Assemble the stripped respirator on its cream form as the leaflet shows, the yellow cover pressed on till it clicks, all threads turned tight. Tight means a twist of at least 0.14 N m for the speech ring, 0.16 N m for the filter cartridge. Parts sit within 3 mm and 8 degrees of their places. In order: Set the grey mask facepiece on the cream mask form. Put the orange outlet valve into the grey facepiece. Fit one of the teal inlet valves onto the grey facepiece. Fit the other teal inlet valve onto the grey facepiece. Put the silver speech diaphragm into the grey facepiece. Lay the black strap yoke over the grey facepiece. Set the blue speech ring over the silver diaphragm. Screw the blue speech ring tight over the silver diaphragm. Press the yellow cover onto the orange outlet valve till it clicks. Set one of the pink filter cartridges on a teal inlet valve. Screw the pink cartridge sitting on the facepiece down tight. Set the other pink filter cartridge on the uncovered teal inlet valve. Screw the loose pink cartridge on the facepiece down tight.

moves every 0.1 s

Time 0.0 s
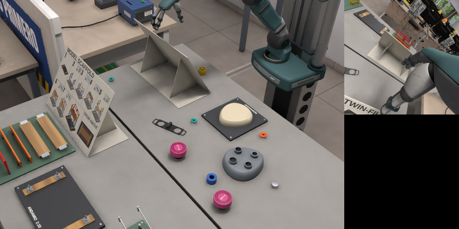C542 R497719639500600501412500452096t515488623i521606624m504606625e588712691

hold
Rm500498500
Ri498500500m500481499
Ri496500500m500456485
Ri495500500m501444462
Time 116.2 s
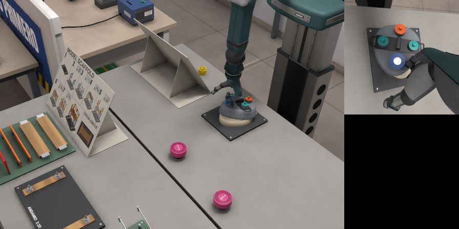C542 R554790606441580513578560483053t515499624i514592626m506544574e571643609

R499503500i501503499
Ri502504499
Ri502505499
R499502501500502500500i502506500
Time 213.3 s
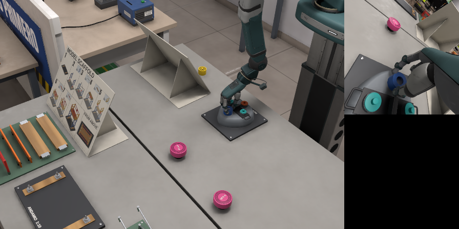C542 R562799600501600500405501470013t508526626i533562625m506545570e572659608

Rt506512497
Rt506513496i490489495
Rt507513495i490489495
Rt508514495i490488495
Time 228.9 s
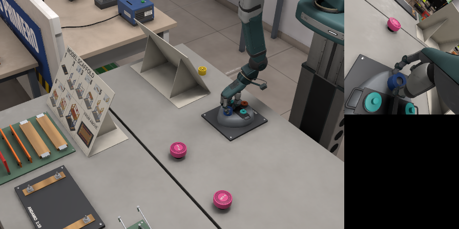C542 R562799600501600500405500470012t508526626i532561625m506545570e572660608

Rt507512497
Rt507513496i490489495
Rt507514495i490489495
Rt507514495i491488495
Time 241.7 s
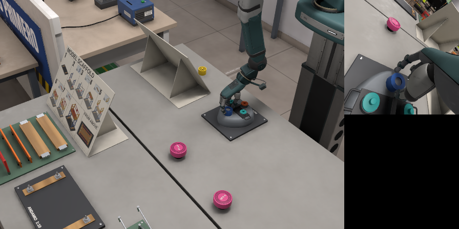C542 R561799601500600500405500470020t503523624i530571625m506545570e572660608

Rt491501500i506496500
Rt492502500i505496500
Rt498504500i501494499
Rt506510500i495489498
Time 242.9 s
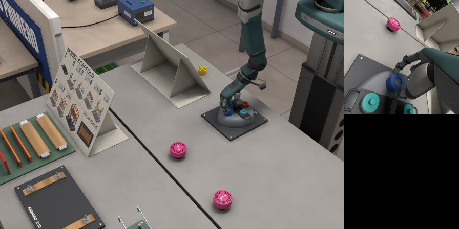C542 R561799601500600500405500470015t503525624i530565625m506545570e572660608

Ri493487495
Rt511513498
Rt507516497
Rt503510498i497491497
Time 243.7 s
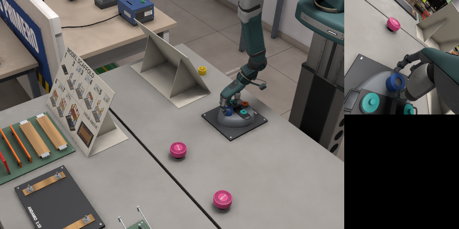C542 R561799601500600500405500470020t502523624i529570625m506545570e572660608

Rt510493500i489505500
Rt512494500i488503500
Rt499500500i502500500
Rt501499500i500501500m500499503
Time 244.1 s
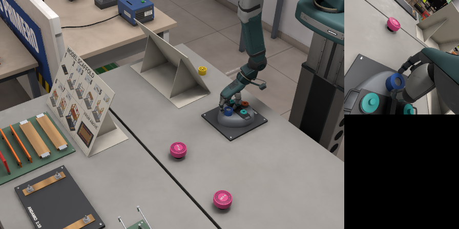C542 R561799601500600500405500470024t510520624i521574625m506545570e572660608

Rt503498500i496502500m500499505
Rt506495501i495504501
R500500501498503500500t506494501i496503500
R500499501496506499500t504494501
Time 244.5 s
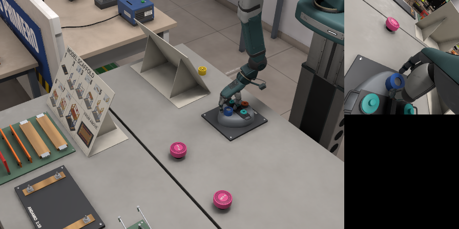C542 R561799601500600499404500472027t515519624i517577626m506544574e572660608

R500500502495508499500
R500500502494508499500t499499500i499500500
R500500502493510499500t498501500
R500501502492512499500
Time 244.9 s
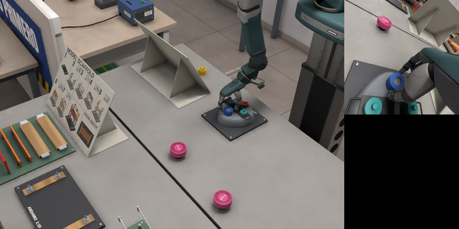C542 R562799601501599488401500487031t516515625i515578625m506544574e572661610

R500502502493510499500
R500502501496506500500
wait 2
R500500500500500500500t500503500i500498500
Rt500506500i500495500
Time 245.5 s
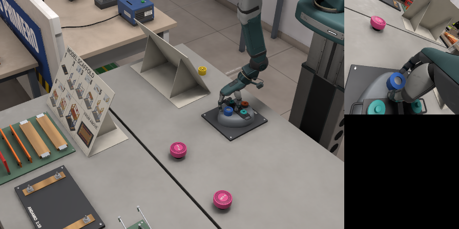C542 R562800601501598483400500495030t515516625i515577625m506544574e571662610

Ri500495500
Rt500505500i500495500
Rt500505500i500499500
Rt499501500i500498500
Rt500510498i501489498m500500498
Rt501518495i502480495m500500497
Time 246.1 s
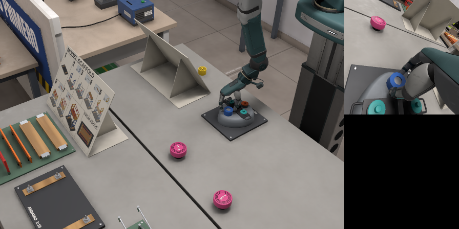C542 R562800601501598483400500495021t515522625i515572625m506544573e571662610

Rt502524493i503476493m500500497
Rm500500497
Rt502524493i503476493m500500497
Rm500500497
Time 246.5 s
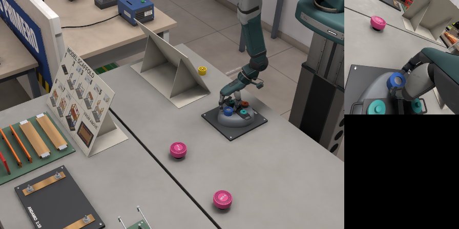C542 R562800601501598483400500495020t515523624i515572625m506544570e571663610

Rm500500497
hold
R500500501497504500500m500500497
R500500501494508500500
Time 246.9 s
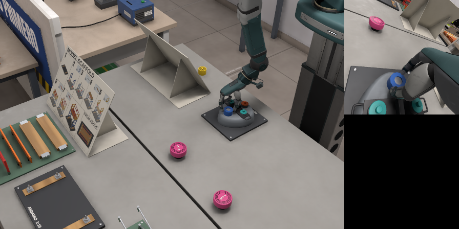C542 R562800601500598480400500499020t515523624i514572625m507544566e571663610

R500500502492510500500m500500497
R500500502491511500500
R501500502491511501500
R501500502491511502500m500501498
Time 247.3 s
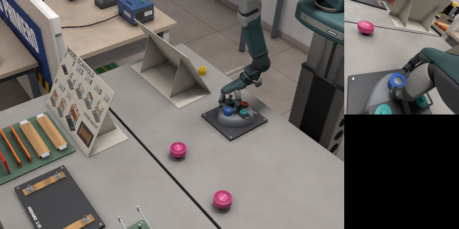C542 R562800601495594467401500515020t515523624i514572625m507544564e571666611

R501500502494507501500
R500500501498503500500
hold
hold
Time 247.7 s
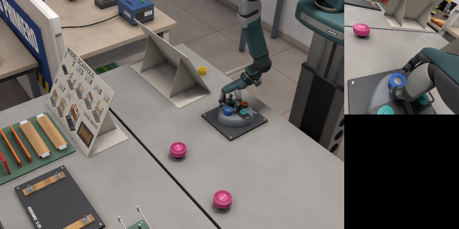C542 R562800601493593464402500519020t515523624i514572625m507545562e571667612

R501500501497504501500
R501500501493507502500
R501501501492508503500
R501501502491509503500
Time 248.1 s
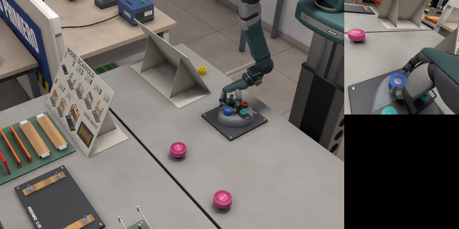C542 R562800601488590457404500527020t515523624i514572625m507545562e571670612

R502501502491508503500
R502501502492507503500
R501500502495505502500
hold
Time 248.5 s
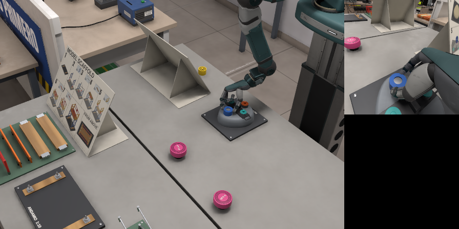C542 R562800602480584449407500537020t513524624i514572625m507545562e571675613

Rt506523494
R500500500500500500500
Rt504517496i503481496
Rt501506499i501493499
R500500501t500499500i500501500
Rt500497500i500503500
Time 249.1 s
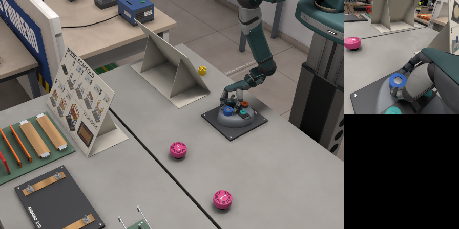C542 R562800601479584449407500537021t513523624i515574626m507545562e571675613

Rt500495500i500504500
Rt501493500i500504500m500499505
Rt502495500i500502500m500499506
Rt502498500i501500500m500501507
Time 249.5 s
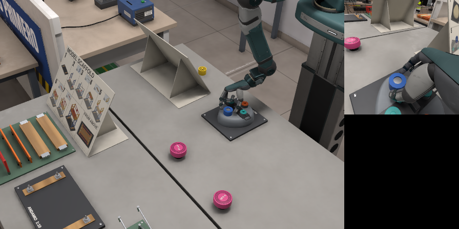C542 R562800602479584449407500537029t513517624i514578626m507544566e571675613

Rm500500506
Rm500500505
Rm500499504
hold
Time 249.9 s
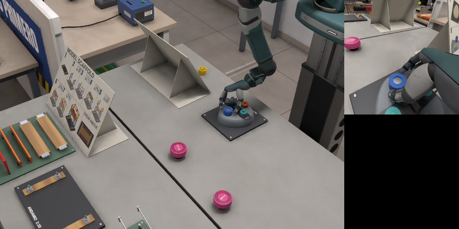C542 R562800602479584449407500537029t514517624i515577626m507544573e571675613

hold
R499500500501499500500
R499500499502498499500
R498499499506495497500
R498499499510491496500
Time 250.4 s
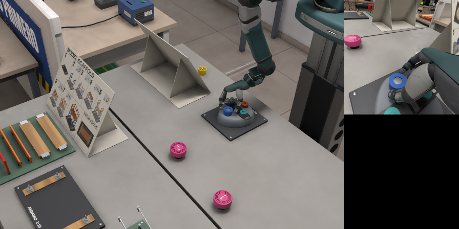C542 R561800602483586452406500534029t514517624i515577626m507543574e571673613

R499499498512488497500
R499499498512487497500
R498498498512487497500
R499499498512487498500
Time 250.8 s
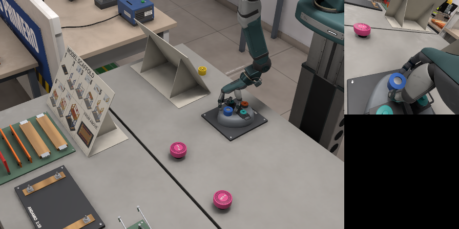C542 R561800601495594467401500516029t514517624i515577626m507543574e571666612

R499499498511487499500
R499499498510488499500
R499499498506493500500
R500500499
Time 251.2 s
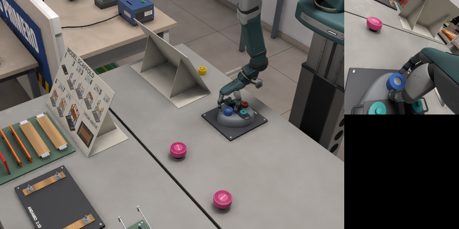C542 R561800601500598480400500499029t514517624i515577626m507543574e571663611

R500500500500500500500
R500500500
Rt501505500i500495500
hold
Ri500494500
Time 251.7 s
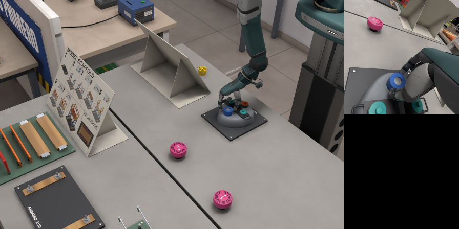C542 R561800601500598480400500499023t515520624i515573626m507543574e571663611

Rt500501500i499494500
Rt500503500i500496499
Rt501512498i501487497m500500498
Rt502522495i503480494m500500497
Rt502524493i503478493m500500497
Rt501525493i503477493m500500497
